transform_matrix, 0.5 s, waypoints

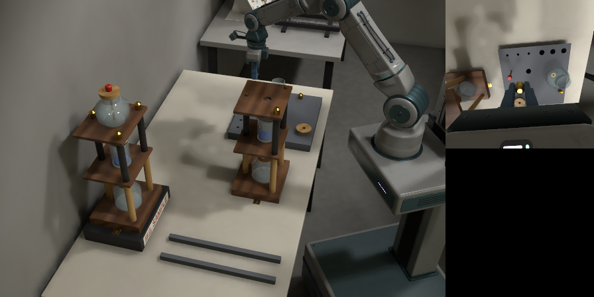R 405 -464 222, 1 -1 -100, -50 -87 0, 19. Base. Camera 944 1205 1325, -18 -75 -64, -97 25 -2
matrix: 0.866 -0.500 0.007 0.405 -0.500 -0.866 -0.008 -0.464 0.010 0.003 -1.000 0.222; gripper: 0.019
base: 0.000 0.000 0.000

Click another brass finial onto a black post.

matrix: 0.903 -0.429 0.002 0.466 -0.429 -0.903 -0.005 -0.320 0.004 0.003 -1.000 0.343; gripper: 0.011
